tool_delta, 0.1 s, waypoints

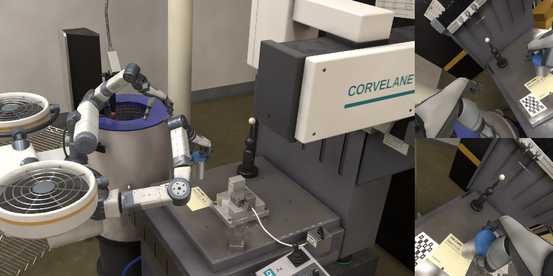R 2 931 1607, 3 100 1, 81 -3 58, 41, tips 15 17 124, 24 73 125, 6 74 125, -10 42 56, -22 42 51. L -173 816 1768, 0 100 0, -87 0 -49, 96, tips 15 12 123, 21 -106 124, 4 -106 125, -13 -107 122, -28 -104 102. Camera 1118, 2 46 89, 100 -4 0

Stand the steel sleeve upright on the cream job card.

R508494575500501499486t502527494i498485496m500486496r501500500l500500500 L500500499
